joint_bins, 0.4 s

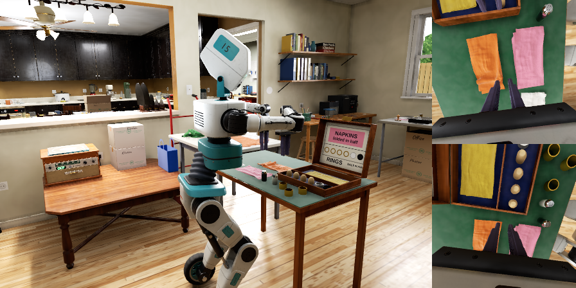R joints 85 -1 -82 69 83 -96 -34, 482 54 139, -1 0 -100, -98 -22 1, 23. L joints 98 53 -99 109 -86 86 -22, 438 239 136, 0 0 -100, -97 -22 0, 23. Torso joints 288. Base. Camera -464 -1428 578, 31 92 -21, 94 -33 -2

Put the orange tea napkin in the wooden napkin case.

114 103 117 96 117 145 121 46 110 142 120 123 111 110 110 46 128 128 128 128
